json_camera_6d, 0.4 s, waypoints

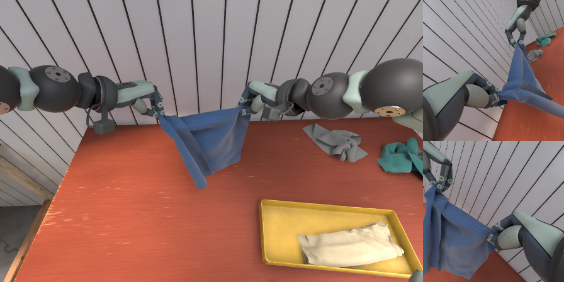R 70 -68 477, -44 48 76, -28 -87 39, 0, tips 12 38 103, 19 43 106, 3 38 106, -11 38 102. L -119 -61 470, 33 50 80, -59 77 -24, 0, tips 11 -37 104, 18 -40 105, 3 -40 105, -10 -38 102. Base. Head -3 50. Camera 1532, 0 -64 -77
{"right": {"position": [0.070, -0.068, 0.477], "rotation": [-0.853, 0.040, -0.520, -0.282, -0.874, 0.395], "gripper": 0.000, "thumb": [0.012, 0.038, 0.103], "index": [0.019, 0.043, 0.106], "middle": [0.003, 0.038, 0.106], "ring": [-0.011, 0.038, 0.102]}, "left": {"position": [-0.119, -0.061, 0.470], "rotation": [0.736, 0.398, -0.548, -0.593, 0.770, -0.236], "gripper": 0.000, "thumb": [0.011, -0.037, 0.104], "index": [0.018, -0.040, 0.105], "middle": [0.003, -0.040, 0.105], "ring": [-0.010, -0.038, 0.102]}, "base": [0.000, 0.000, 0.000], "head": [-0.051, 0.872]}

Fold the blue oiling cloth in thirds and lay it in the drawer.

{"right": {"position": [0.071, -0.062, 0.472], "rotation": [-0.857, 0.045, -0.514, -0.284, -0.872, 0.398], "gripper": 0.000, "thumb": [0.019, 0.071, 0.080], "index": [0.014, 0.018, 0.092], "middle": [0.005, 0.026, 0.097], "ring": [-0.011, 0.038, 0.102]}, "left": {"position": [-0.121, -0.056, 0.466], "rotation": [0.596, 0.410, -0.690, -0.638, 0.764, -0.097], "gripper": 0.000, "thumb": [0.018, -0.074, 0.079], "index": [0.014, -0.016, 0.090], "middle": [0.005, -0.028, 0.098], "ring": [-0.010, -0.038, 0.102]}, "base": [0.000, 0.000, 0.000], "head": [-0.052, 0.872]}
